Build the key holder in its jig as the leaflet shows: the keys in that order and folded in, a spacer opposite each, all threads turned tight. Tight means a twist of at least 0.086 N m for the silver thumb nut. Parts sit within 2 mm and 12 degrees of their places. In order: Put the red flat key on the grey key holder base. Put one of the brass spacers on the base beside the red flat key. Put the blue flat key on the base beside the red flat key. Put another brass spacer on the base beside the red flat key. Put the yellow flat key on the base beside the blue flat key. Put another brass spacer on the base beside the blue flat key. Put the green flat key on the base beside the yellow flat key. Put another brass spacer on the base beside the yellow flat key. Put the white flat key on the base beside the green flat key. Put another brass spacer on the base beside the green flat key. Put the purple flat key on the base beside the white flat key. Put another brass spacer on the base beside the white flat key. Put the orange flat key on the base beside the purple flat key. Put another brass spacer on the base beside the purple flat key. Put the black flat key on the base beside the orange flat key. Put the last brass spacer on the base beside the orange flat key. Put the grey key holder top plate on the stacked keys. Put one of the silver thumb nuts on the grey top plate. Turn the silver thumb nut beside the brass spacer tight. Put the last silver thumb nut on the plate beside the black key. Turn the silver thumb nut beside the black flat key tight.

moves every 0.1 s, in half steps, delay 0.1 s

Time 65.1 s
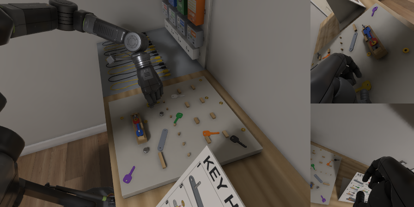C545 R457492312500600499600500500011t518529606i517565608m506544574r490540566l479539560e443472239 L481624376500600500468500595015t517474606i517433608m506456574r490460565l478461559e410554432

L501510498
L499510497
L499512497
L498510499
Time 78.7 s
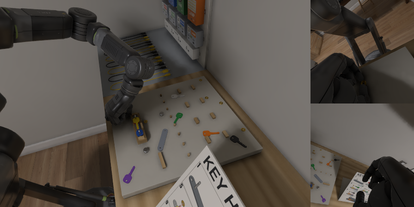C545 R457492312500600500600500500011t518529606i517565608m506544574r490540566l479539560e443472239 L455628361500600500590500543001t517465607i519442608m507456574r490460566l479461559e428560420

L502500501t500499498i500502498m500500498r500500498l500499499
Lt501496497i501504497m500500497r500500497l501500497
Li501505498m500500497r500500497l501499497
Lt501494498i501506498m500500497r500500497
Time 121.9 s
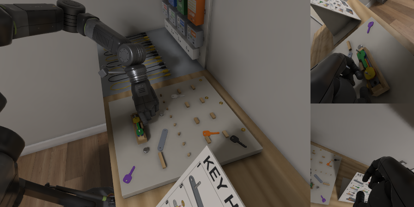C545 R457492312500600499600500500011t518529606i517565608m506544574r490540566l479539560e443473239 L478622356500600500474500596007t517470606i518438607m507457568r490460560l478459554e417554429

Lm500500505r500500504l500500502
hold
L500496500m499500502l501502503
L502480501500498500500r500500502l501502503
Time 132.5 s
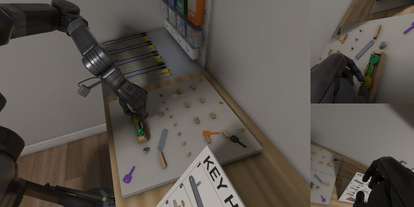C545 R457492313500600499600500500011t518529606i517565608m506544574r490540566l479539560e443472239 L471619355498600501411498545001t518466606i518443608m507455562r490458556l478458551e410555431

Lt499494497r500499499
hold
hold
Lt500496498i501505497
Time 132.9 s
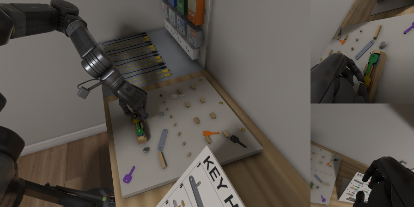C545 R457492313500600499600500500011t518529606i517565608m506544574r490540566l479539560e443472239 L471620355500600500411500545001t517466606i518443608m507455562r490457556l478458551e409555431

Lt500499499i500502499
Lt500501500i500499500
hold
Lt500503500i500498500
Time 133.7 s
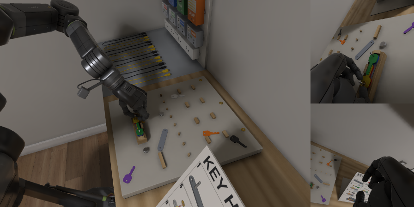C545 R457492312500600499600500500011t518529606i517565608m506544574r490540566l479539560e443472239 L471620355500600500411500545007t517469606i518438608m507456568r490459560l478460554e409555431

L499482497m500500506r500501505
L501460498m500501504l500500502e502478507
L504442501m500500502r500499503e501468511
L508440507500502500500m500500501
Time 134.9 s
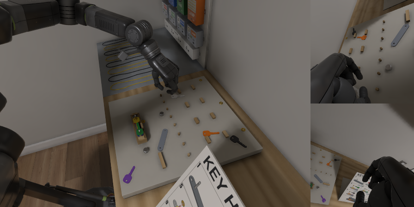C545 R457493313500600499600500500011t518529606i517565608m506544574r490540566l479539560e443472239 L500615381499600500425499566007t517469606i518438608m507456574r490460566l478461559e415549431

L526536524
L507514509
L497500501501500498500
hold
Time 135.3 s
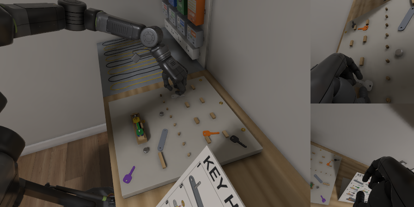C545 R457493312500600499600500500011t518529606i517565608m506544574r490540566l479539560e443473239 L506622386499600500429500570007t517469606i518438608m507456574r490460566l478461559e420554428

hold
L499500497t500505500i499495499
L499506497t500506500i499493499
L499510497
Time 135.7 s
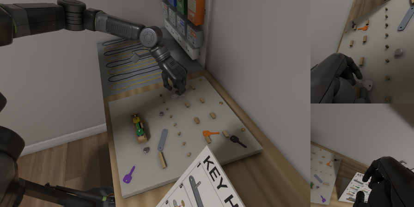C545 R457493312500600499600500500011t518529606i517565608m506544574r490540566l479539560e443473239 L506622386500600500429500570013t517473606i517433607m507456574r490460566l478461559e420554428

L499510497
L499508497
L499510497
L499510497
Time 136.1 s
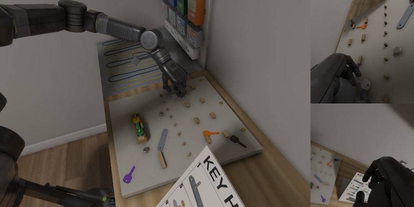C545 R457493312500600499600500500011t518529606i517565608m506544574r490540566l479539560e443473239 L506624385500600500429500570016t517475606i517431607m507456574r490460566l478461559e420555427

L499510497
L498510499
L496510499
L497508497
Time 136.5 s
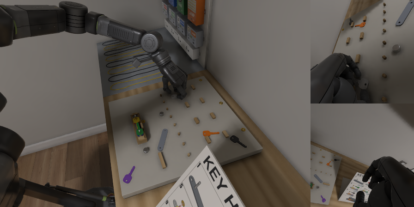C545 R457493312500600499600500500011t518529606i517565608m506544574r490540566l479539560e443473239 L506627386500600500429500570016t517475606i517431607m507456574r490460566l478461559e420556427

L499504497
hold
Li500500501
hold
hold
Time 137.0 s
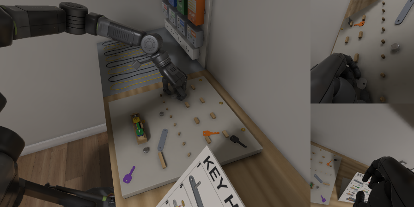C545 R457493312500600499600500500011t518529606i517565608m506544574r490540566l479539560e443473239 L506628385500600500429500570016t517475606i517431607m507456574r490460566l478461559e420556426

Lt501495501i501504501
Lt501495500
Li500505500
Lt500498500i500505500
Lt499500500i499500500
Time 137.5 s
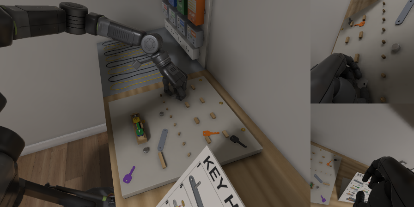C545 R457493312500600499600500500011t518529606i517565608m506544574r490540566l479539560e443472239 L506628385500600500429500570010t518471606i518435608m507456574r490460566l478461559e420556426

Lt499501499i500502499
Lt500498498i501504498m500500498r500499498l501499498
L499500497t500499499m500500497r500500497
L499500497t501496499i501505499m500500497r500500497l501500497
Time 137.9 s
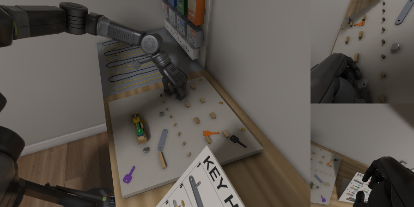C545 R457493313500600499600500500011t518529606i517565608m506544574r490540566l479539560e443472239 L506628386500600500428500570010t517471606i518436607m507456573r490460565l479460558e420556426

Lm500500497r500500497l500500498
Lt501495498i501506498m500500497r500500497l500500498
Lt501494498i501507498m500500497r500500497l500500498
hold
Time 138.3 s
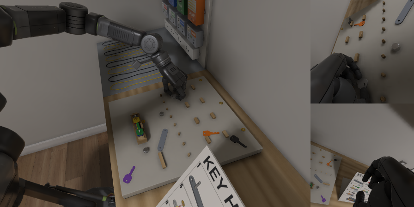C545 R457492312500600499600500500011t518529606i517565608m506544574r490540566l479539560e443472239 L506628386500600500428500570010t517471606i518436607m507456569r490460562l479460556e420556426

Lm500500497r500499497l501499498
hold
L499496497m500500497r500499498l500499498
L499480497
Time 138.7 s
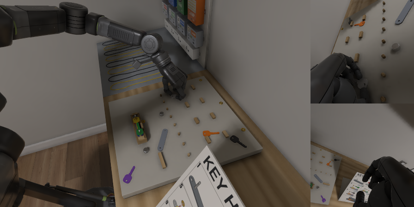C545 R457493312500600499600500500011t518529606i517565608m506544574r490540566l479539560e443473239 L506628386500600500428500570010t517471607i518436608m507456565r490459558l479459553e420556426

L497462497500502500500m500499498r500499498l500499498
L489434488501512498500
L473422474500528500500
L448436448500554500500r499499499
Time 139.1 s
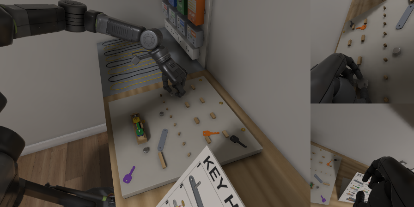C545 R457493313500600499600500500011t518529606i517565608m506544574r490540566l479539560e443473239 L505622385500600500430500572010t518471607i518436608m507455563r490458557l479458551e419554428

L422464424500582500500
L404486405500602500500
L398496397499610502500e530514481
L399500399499610502500e541518472
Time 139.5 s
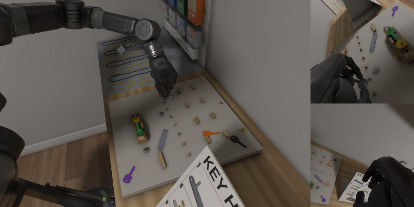C545 R457492312500600499600500500011t518529606i517565608m506544574r490540566l479539560e443473239 L490613370501600500480500598010t518471607i518436608m507455563r490458556l478458551e421554427

L404500403499604502500e548520466
L424498425499582502500e540516469
L448498448501556503500
L473498474500528500500
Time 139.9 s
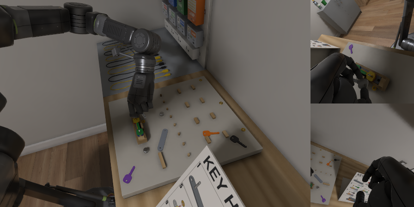C545 R457492312500600500600500500011t518529606i517565608m506544574r490540566l479539560e443472239 L474613354500600500541500591010t518471607i518436608m507455563r490458556l478458551e428556422

hold
L497500497500502500500
hold
hold
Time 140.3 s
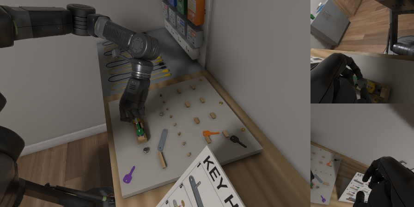C545 R457493313500600499600500500011t518529606i517565608m506544574r490540566l479539560e443472239 L471613352501600500548500588010t518471607i518436608m507455563r490458556l478458551e429557421

hold
L499500502499502502500
L499504502
L497508501500502500500
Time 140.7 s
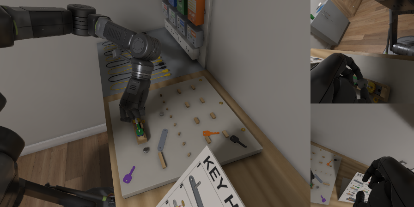C545 R457493312500600499600500500011t518529606i517565608m506544574r490540566l479539560e443472239 L472614352500600500549500587010t518471607i518436608m507455563r490458556l478458551e429557421

L498508499
L498506499
L499504497
hold
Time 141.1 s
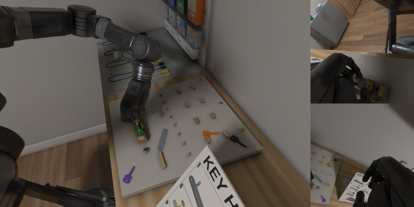C545 R457493313500600499600500500011t518529606i517565608m506544574r490540566l479539560e443472239 L472615353500600500550500587010t518471607i518436608m507455563r490458556l478458551e429557421

L499500497496500499500
L498500499489500496500
L497500501483500494500
L497502501479500495500
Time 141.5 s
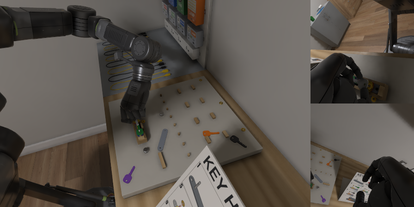C545 R457493312500600500600500500011t518529606i517565608m506544574r490540566l479539560e443472239 L472616352501600495550503587010t518471607i518436608m507455563r490458556l478458551e427558422

L497502501480500495500
L498502499
L499502497
hold
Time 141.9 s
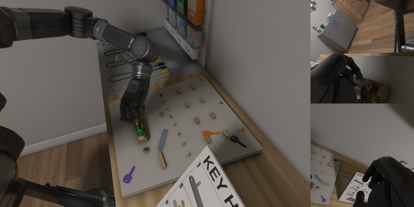C545 R457493313500600499600500500011t518529606i517565608m506544574r490540566l479539560e443472239 L471617352504599485550511586010t518471607i518436608m507455563r490458556l478458551e425559423

L499502497504500499500
L499502497514500503500
L499504496520500505500t499494497r500499500
L499508496520500505500
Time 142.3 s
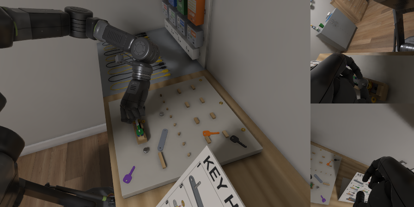C545 R457493312500600499600500500011t518529606i517565608m506544574r490540566l479539560e443472239 L471618352503599490550507587010t518471607i518436608m507455563r490458556l478458551e427559422

L499510497515500505500
L499508497511500504500
L499504497
hold
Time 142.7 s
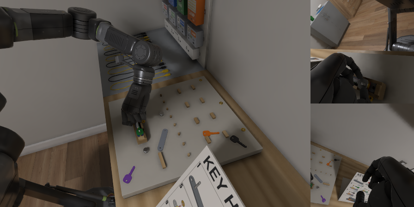C545 R457493312500600499600500500011t518529606i517565608m506544574r490540566l479539560e443472239 L471620352500600500550500587010t517471607i518436608m507455563r490457556l478458551e429560420

hold
hold
Lt500496498i500504498
Lt500499500i500501500
